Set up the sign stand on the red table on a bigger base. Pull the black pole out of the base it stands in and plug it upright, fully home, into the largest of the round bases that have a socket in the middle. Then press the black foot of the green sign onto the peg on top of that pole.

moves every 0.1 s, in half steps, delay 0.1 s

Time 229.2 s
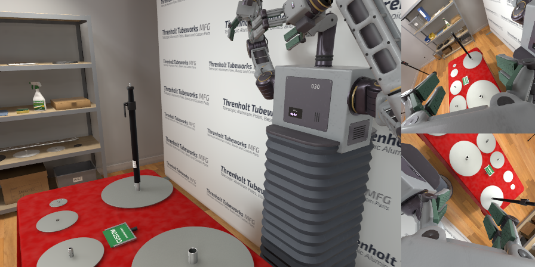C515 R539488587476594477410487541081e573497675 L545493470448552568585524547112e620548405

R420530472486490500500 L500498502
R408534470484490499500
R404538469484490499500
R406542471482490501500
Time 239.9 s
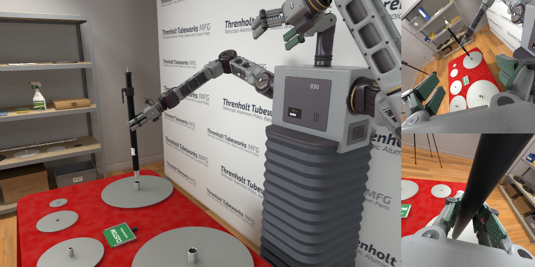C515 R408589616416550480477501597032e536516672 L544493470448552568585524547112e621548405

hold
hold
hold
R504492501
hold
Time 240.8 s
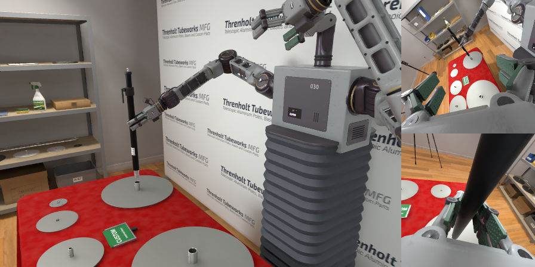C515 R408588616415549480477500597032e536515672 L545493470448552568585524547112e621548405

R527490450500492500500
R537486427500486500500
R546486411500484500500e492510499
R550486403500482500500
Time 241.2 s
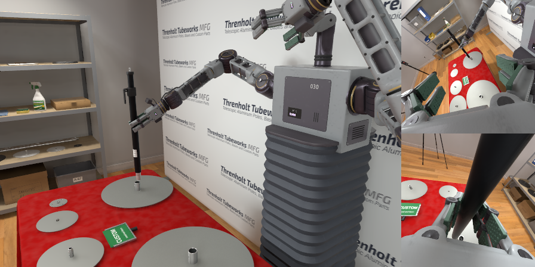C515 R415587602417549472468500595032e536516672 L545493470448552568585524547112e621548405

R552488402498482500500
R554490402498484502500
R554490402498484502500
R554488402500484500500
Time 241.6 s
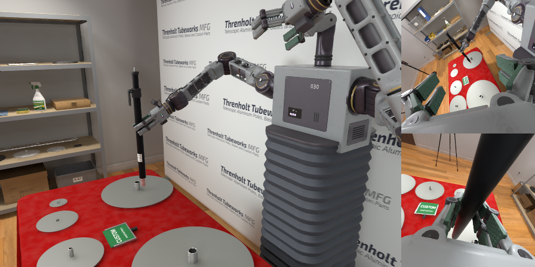C515 R425586581421549463458500591032e534518672 L545493470448552568585524547112e621548405

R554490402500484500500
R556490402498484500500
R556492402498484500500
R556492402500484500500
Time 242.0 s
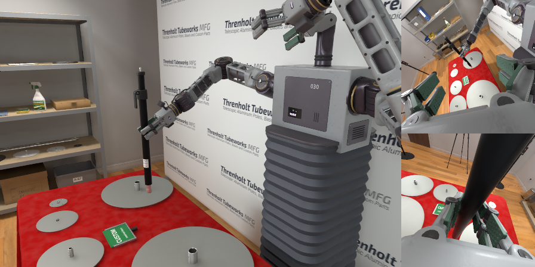C515 R436585561426550454448500585032e528527670 L545493470448552568585524547112e621548405

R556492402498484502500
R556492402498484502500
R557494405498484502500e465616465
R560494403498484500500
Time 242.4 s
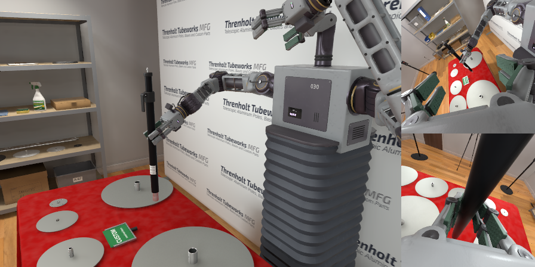C515 R446584543431549448440500580032e523542667 L545493470448552568585524547112e621548405

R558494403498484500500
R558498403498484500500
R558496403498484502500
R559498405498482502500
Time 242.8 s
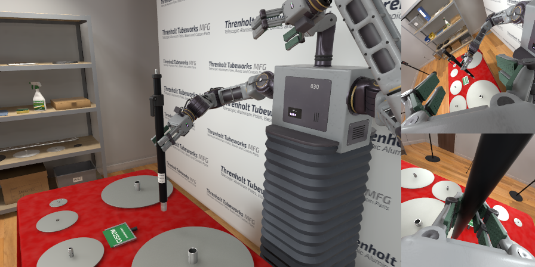C515 R457585522437549440431500573032e516564657 L545493470448552568585524547112e621548405

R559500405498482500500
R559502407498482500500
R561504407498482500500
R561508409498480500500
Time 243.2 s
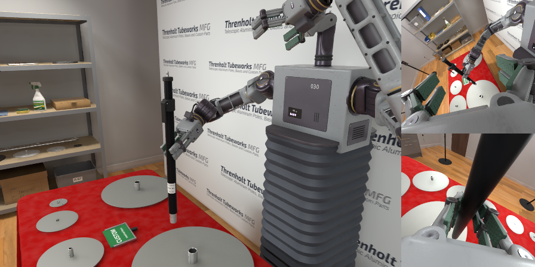C515 R469586502445549432423500563032e510579641 L545493470448552568585524547112e621548405

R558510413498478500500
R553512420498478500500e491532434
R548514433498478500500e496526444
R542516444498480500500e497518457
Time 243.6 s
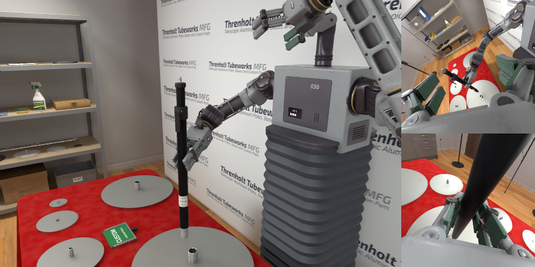C515 R481589483456549425414500551032e508587625 L545493470448552568585524547112e621548405

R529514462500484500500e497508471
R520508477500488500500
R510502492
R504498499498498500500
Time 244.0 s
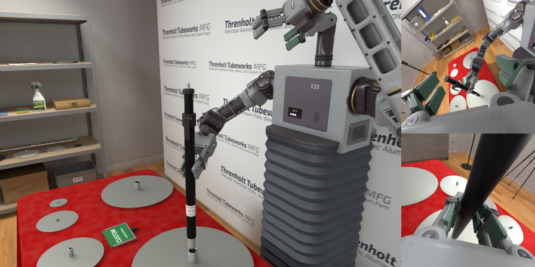C515 R486592475464549420409500541032e507590619 L545493470448552568585524547112e621548405

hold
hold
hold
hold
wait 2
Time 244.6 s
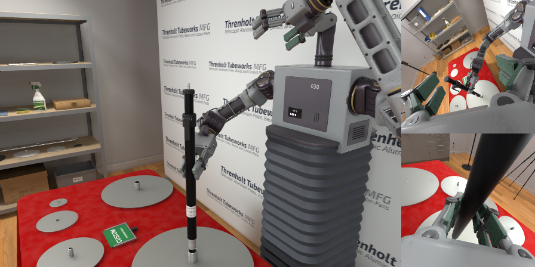C515 R486593475464548420409501541032e507590619 L545493470448552568585524547112e621548405

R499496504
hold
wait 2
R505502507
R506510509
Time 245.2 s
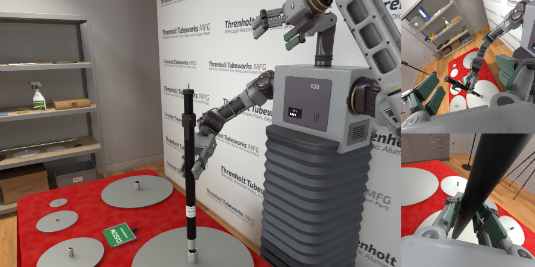C515 R486593475464548420409501541032e507590619 L545493470448552568585524547112e621548405

R506514509
R505514505
R504512503
R502510502
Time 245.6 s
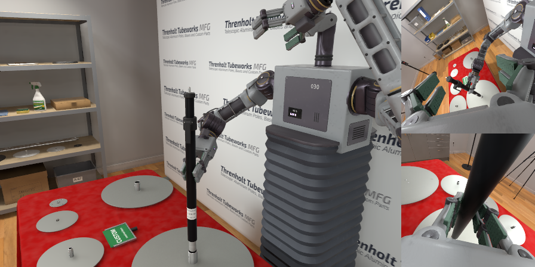C515 R486596476464548420409501541032e508590621 L545493470448552568585524547112e621548405

R502504502502500500500
hold
hold
hold
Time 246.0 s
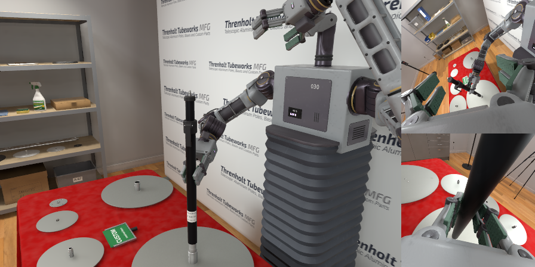C515 R486598476465549420409501541032e509591621 L545493470448552568585524547112e621548405

R501504504
R501516504
R501530504
R502536502
R502534502
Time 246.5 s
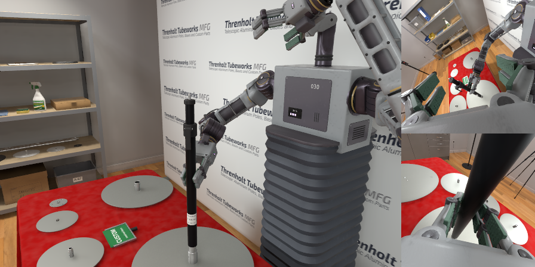C515 R486603476464549420409501541032e510592622 L545493470448552568585524547112e621548405

R502524500
R500520500
R500528500
R500536502
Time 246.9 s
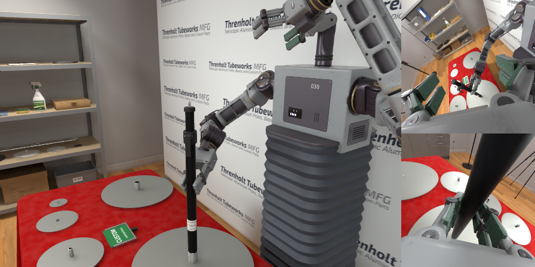C515 R486606476464548420409500541032e511593622 L545493470448552568585524547112e621548405

R500542502
hold
hold
hold
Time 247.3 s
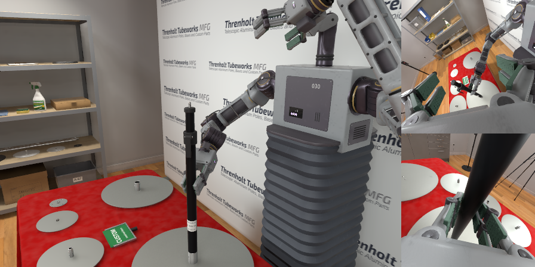C515 R486607476464546419409500540032e512594622 L546493470448552568585524547112e621548405

hold
R497526504e505510495
R499514504e501506494
R499504506e497498495
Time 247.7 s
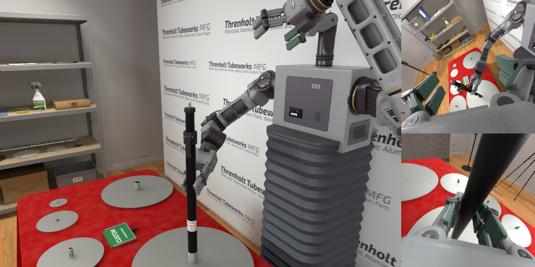C515 R486607476464546419408500540032e512595622 L545493470448552568585524547112e620548405

R501496506e494494497
R501492506e495494495
R501488506
hold
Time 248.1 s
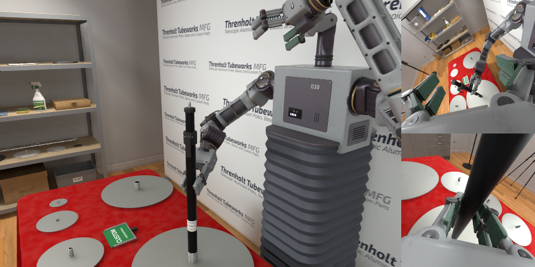C515 R486607475465548420408500540032e511594622 L545493469448552568585524547112e620548405

hold
L503496505
hold
R501490506500502500530
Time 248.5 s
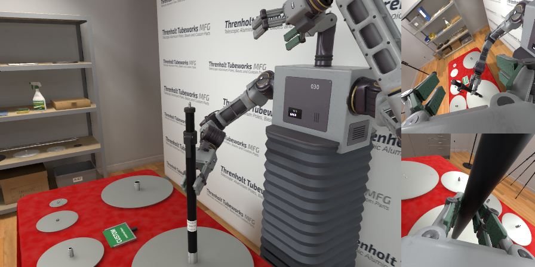C515 R486607475465549420408500540032e511594622 L545493469448552568585524547112e621548405

R501492506
R503498505500500500500
hold
R502500502
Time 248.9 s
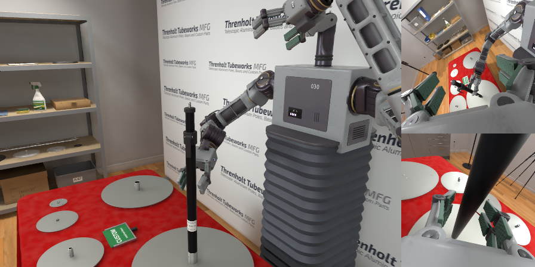C515 R487606476465548420408500540062e511593622 L545493470448552568585524547112e621548405

R506498511
R512498524 L502498502
R522498549
R524500569500502498500
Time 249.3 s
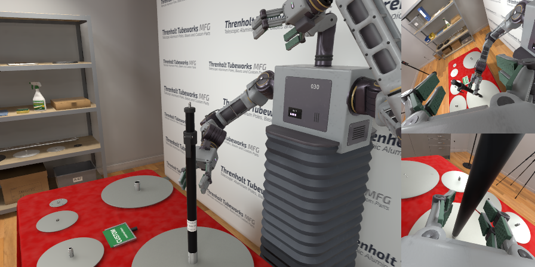C515 R488606479465548420408500540062e512593624 L545493469448552568585524547112e621548405

R503518578505506495500
R471538572512510490471
R441552561515514486500
R426558550517516485500
